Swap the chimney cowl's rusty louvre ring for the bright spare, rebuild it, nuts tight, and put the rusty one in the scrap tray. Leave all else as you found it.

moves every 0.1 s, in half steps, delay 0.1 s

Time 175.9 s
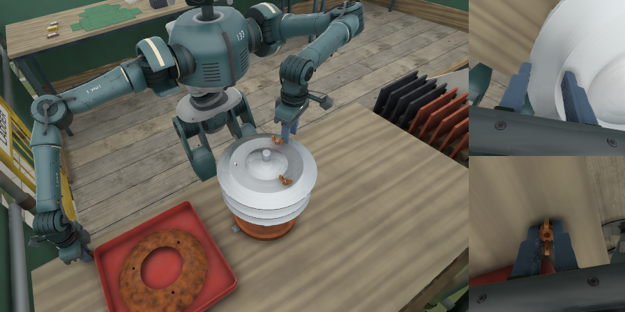C547 R373708339499600500461500592015e369611402 L533642397500600500440500420036e580585457

L453500503500488500500
L455500522498488500500
L460500529500488500500
L474500521
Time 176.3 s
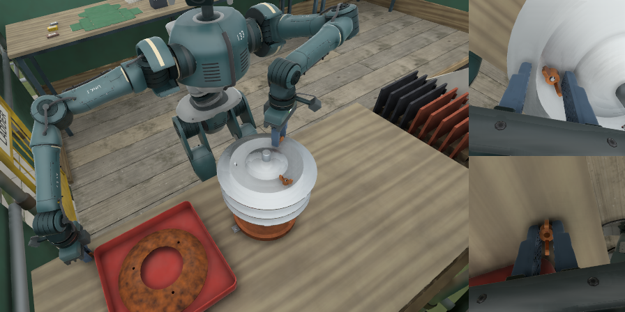C547 R373708339500600500461499592015e369611402 L525642397500600500448500415036e575584453

hold
hold
hold
R500484500500498500500 L512500523500494500500
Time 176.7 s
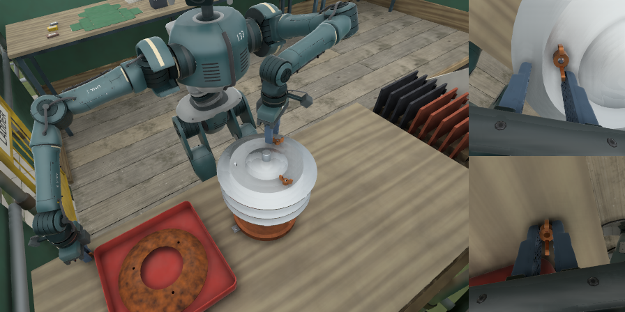C547 R373708339500600500461500592015e369611402 L522642399500600500451501413036e575583453

R502466500500494500500 L523500539500490500500
R509440504498484500500 L537500529500488500500
R519420508500474500500 L542500506500486500500
R535408511500466500500e478498541 L541500485500486500500
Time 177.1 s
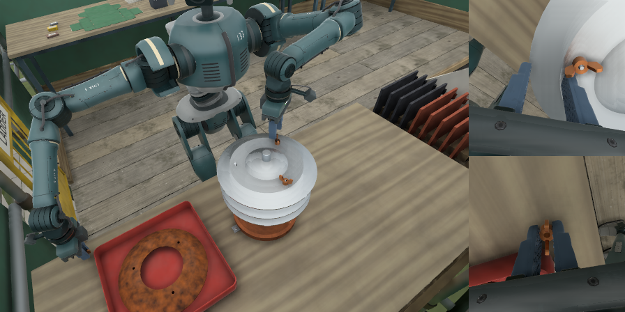C547 R374701339500600500456500590015e366610406 L526642404500600500456500410036e579582458

R550406514500462500500e482504533 L537500474500486500500
R566410519500462500500e487504524 L518500461500488500500
R576418520502462500500e494502511 L490500455500488500500
R579428523502462500500 L467500469500488500500
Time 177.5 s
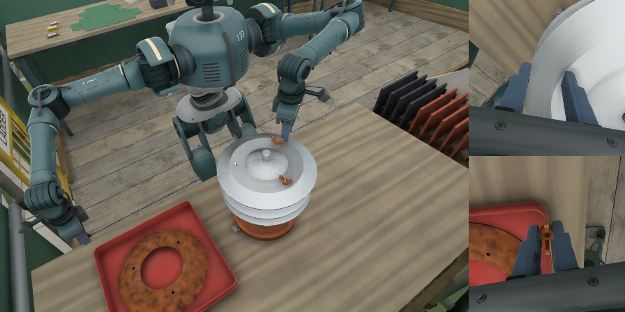C547 R384681342500600499434501575015e362610413 L533642400500600500465500406036e580583458

R585432524502462498500 L458500488498488500500
R591436525502462498500 L466500496498492500500
R594440528500462500500 L481498494
R594446528500462500500 L495488495
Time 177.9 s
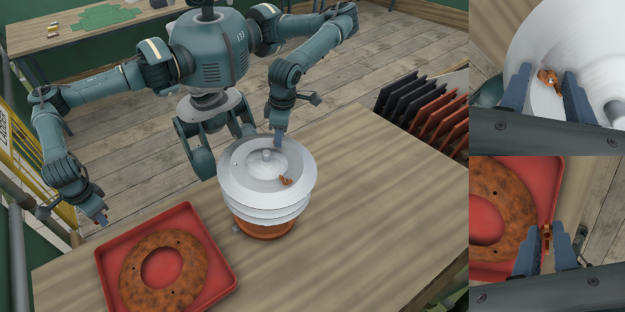C547 R402666347500600500415500553015e362610412 L526642395500600500472500404036e575583453

R596448528500462500500 L500478498
R598452529502462498500 L502462500500498500500
R601454527502462498500 L503450507500496500496
R601456527500462500500 L516450525500488500500
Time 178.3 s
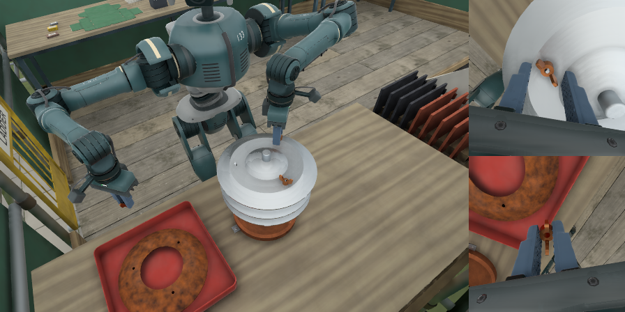C547 R422654354500600500404500528015e367608404 L525638395500600500473500404036e573581453

R600458529500462500500e549478446 L532460549500482500500
R602460531500462500500e555472443 L546474568500476500500
R604462530500462500500 L554488581500472502500
R604466530500462500500 L557498588502472500500e559490586
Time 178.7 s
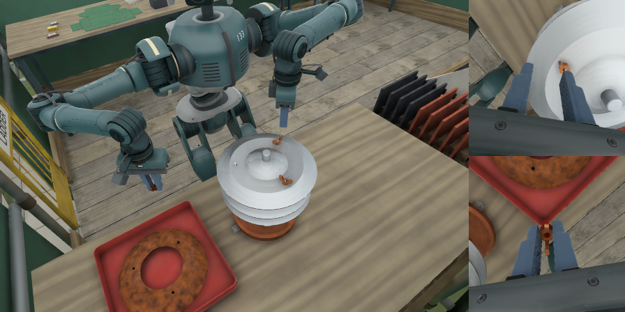C547 R444645360500600500400500499015e377604392 L531629404500600499485499401032e580576462

R604466530500464498500 L559502588502472500500e552494589
R602468530500464498500 L557506588502472500500
R604470530500462500500 L557508588502472500500
R606472530500460500500e597470461 L554510581502472500500
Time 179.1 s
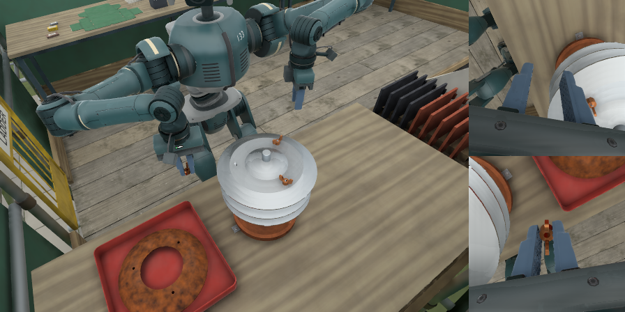C547 R466638366500600500404500472015e394598381 L543629423500600499506499400032e592575481

R604476530500462498500e597472470 L547512572502476500500
R593484526500468498500e590478478 L537510554500482500500
R576492520500474500500e576484486 L524506535500488500500
R548502513500482500500e546492492 L511504516
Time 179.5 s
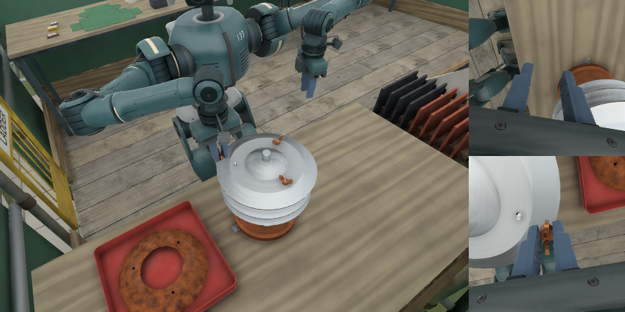C547 R488633373500600500415500447015e414593374 L554631438500600499523499403032e599579499

R523508506500492498500
R506508501500498498500 L498500500
hold
hold
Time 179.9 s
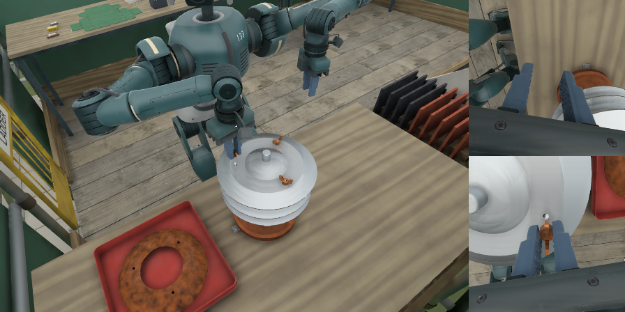C547 R495634375500600500420500440015e420592373 L555632440500600500526500403032e599580501

hold
R500510500
R500522500
R500530500
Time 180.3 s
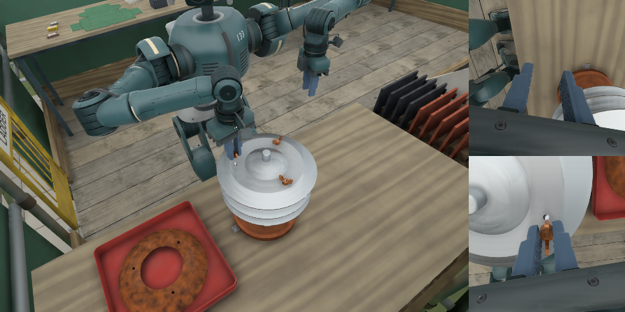C547 R495635375500600500420500440015e420592373 L555632440500600500526500403032e599580501

R500530500
R500526500
R500518500
R500510500
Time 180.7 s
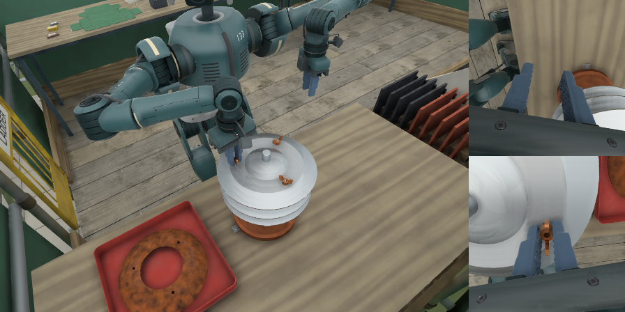C547 R495641375500600500420500440015e420595372 L555632440500600500526500403032e599580501

hold
hold
hold
R500506500
R500510500500504500500
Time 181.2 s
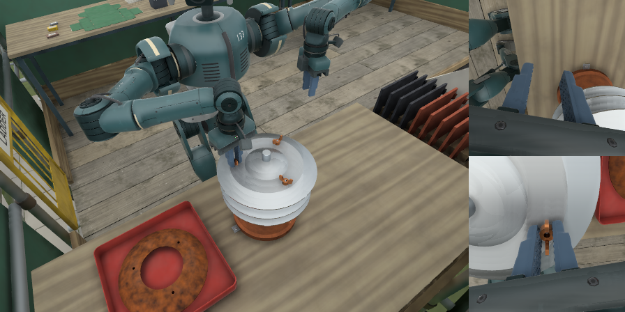C547 R495642375500600500420500440015e420596372 L555632440500600500526500403032e599580501

R500508500500528500500
R500504500500556500500
R500504500500570500500
R500502500500566500500e500490502
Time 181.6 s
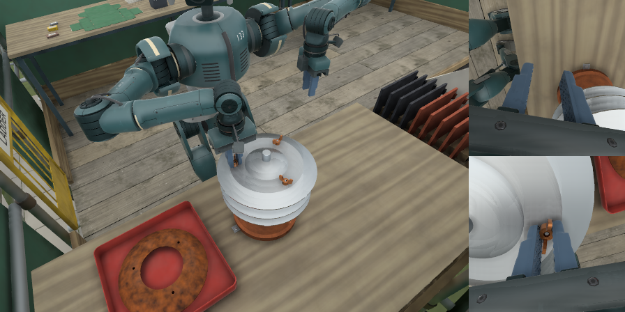C547 R495643375500600500407500463014e420596372 L555632440500600500526500403032e599580501

R500500498500542500500
R500496498500516500522
hold
hold
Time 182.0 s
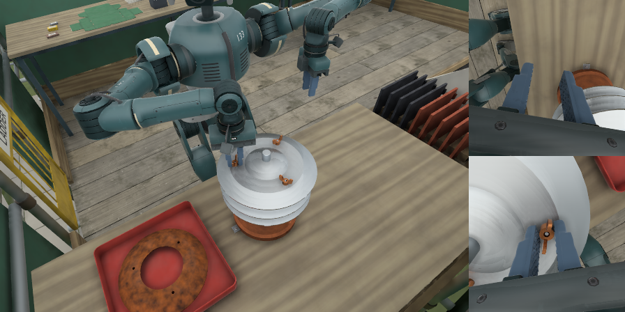C547 R495642375500600500401500488023e420594372 L555632440500600500526500403032e599580501

R500498500500500500500
R499498496
R494498478500498500500
R485498463500496500500
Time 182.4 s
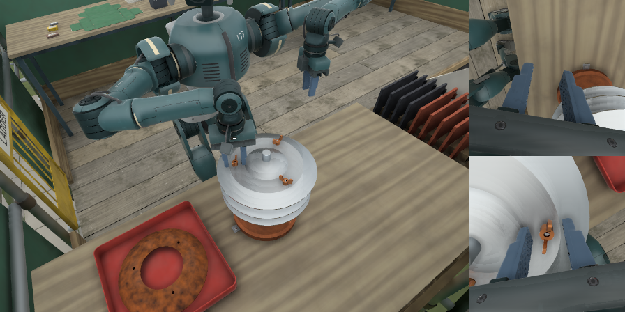C547 R495642374500600500401500488036e420594372 L555632440500600500526500403032e599580501

R466498467500496500500
R452500485500494500500
R459500513500494500500
R473500534500496500500
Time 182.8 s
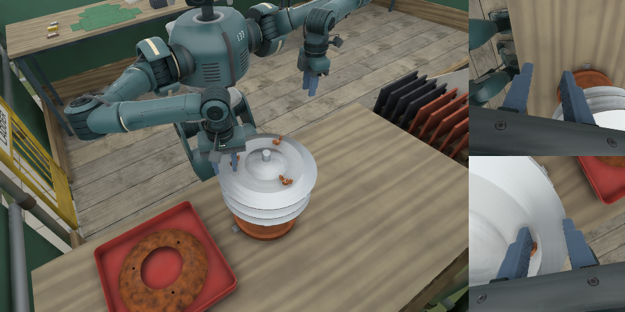C547 R487642369500600500401500484036e413596373 L555632440500600500526500403032e599580501

R489500547500494500500
R499500549
R524500535500494500500
R546500515500494500500
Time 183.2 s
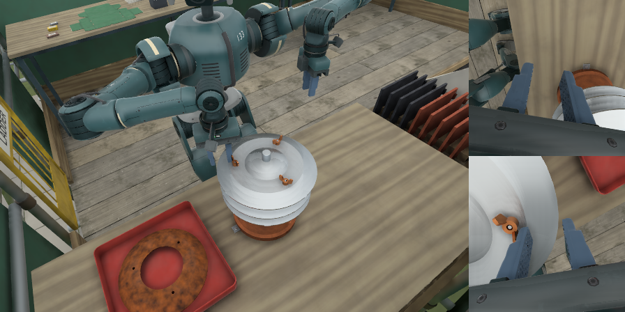C547 R485642378500600500402500481036e410596374 L555632440500600500526500403032e599580501

R545500488502494500500
R531500467500494500500e529494495
R515500454500496500500e513496498
R503500450500496500500 L500500500
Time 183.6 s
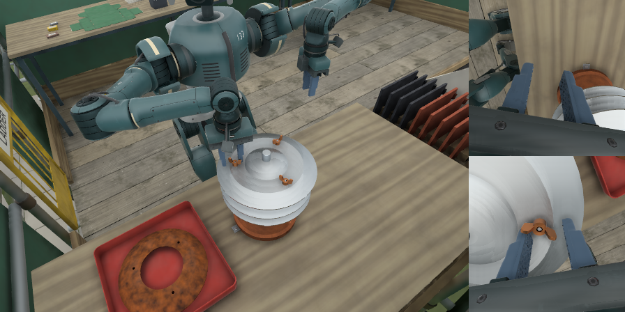C547 R493642375500600500403500476036e418595372 L555632440500600500526500403032e599580501

R479502461500494500500
R457500480498494500500
R454500506498496500500
R468500529500496500500
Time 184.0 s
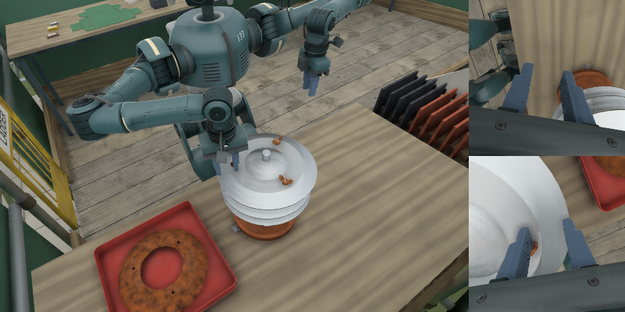C547 R488642368500600500404500473036e415596373 L555632440500600500526500403032e599580501

R484500544500494500500
R495500548500494500500
R519500538500494500500
R543500520502494500500
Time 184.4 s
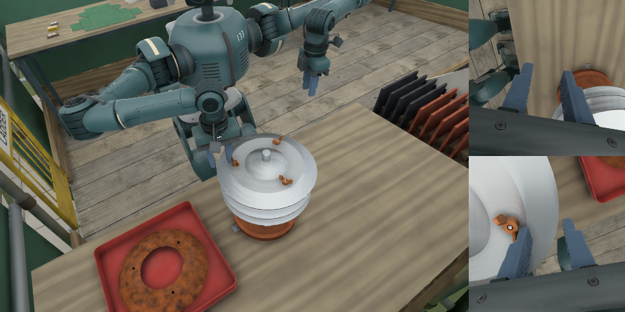C547 R485642376500600499405500469036e410596374 L555632440500600500526500403032e599580501

R546500494502494500500
R536500472500496500500e534494494
R521500455500496500500e519494497
R507502450500496500500
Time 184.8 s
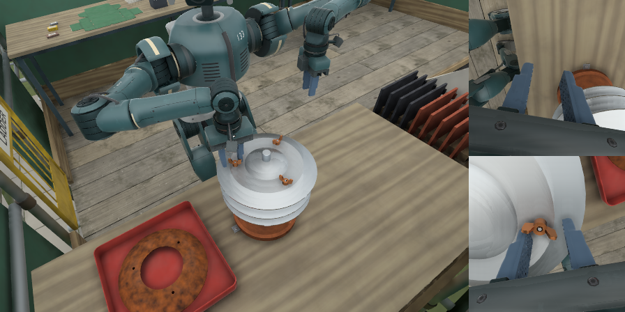C547 R493642374500600500406500466036e418595372 L555632440500600500526500403032e599580501

R482502458498494500500
R460500476498494500500
R455500502500496498500
R465500526500496500500
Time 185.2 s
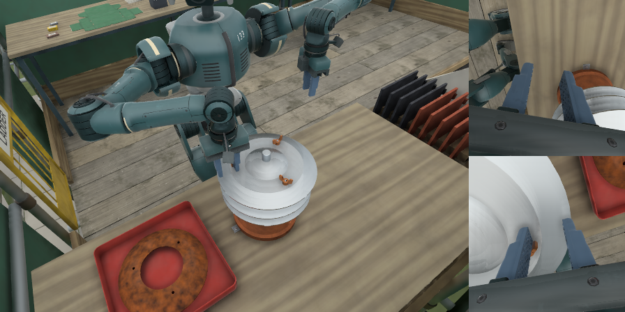C547 R489642367500600500408500462036e415596373 L555632440500600500526500403032e599580501

R478500543500494500500
R491500547500494500500
R515500539500494500500
R540500526502494500500
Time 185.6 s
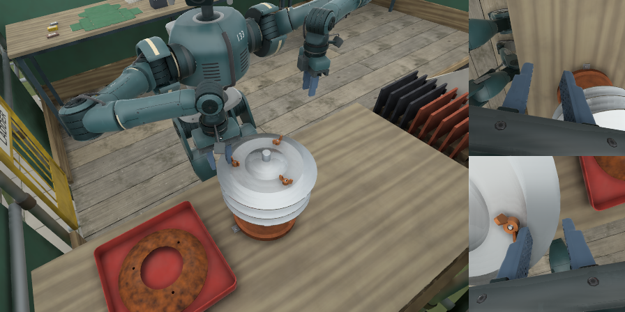C547 R485642375500600500409500459036e410596374 L555632440500600500526500403032e599580501

R547500501502494500500
R539500477500494500500
R526500458
R517500452500496500500e513496498
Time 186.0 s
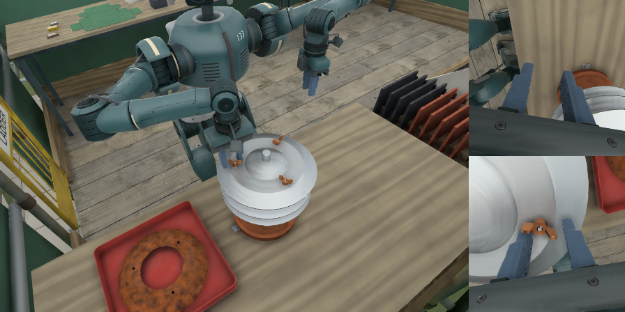C547 R493642374500600500411500454036e418596372 L555632440500600500526500403032e599580501

R508500469
R502500490
hold
hold
